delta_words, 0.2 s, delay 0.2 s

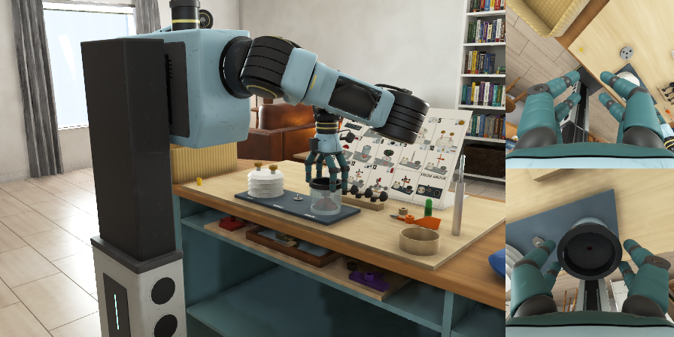R 192 325 1185, 0 100 0, 47 0 -88, 93, tips 19 -55 131, 19 55 131, -19 53 132, -19 -54 131. L -154 102 1501, 0 100 0, 100 0 0, 27, tips 19 22 131, 19 -21 131, -19 -22 131, -19 22 131. Base. Camera 1292, 0 23 97, 100 2 0

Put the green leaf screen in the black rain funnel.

R up 9 away 1 open 6t500497500i500504500m500504500r500496500 L right 0 open 1t500500500i500500500m500500500r500500500 B500500500
